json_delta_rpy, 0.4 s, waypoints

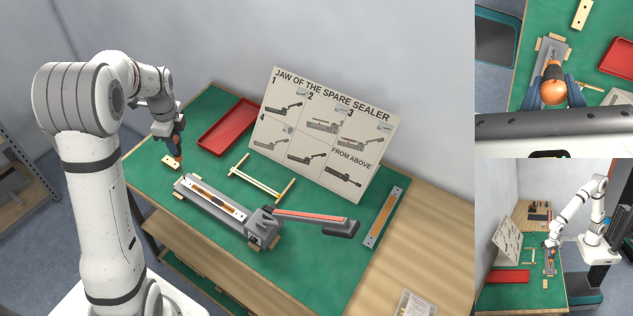R 468 239 224, 1 -5 -100, 93 36 0, 31. Base. Camera 31 -288 978, 51 36 -78, 55 -84 -3

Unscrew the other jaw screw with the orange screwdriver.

{"arm": {"position": {"x": 0.3, "y": -0.3, "z": -8.0}, "rotation": {"roll": 0.0, "pitch": -0.4, "yaw": -5.5}, "grip": 0.20}}
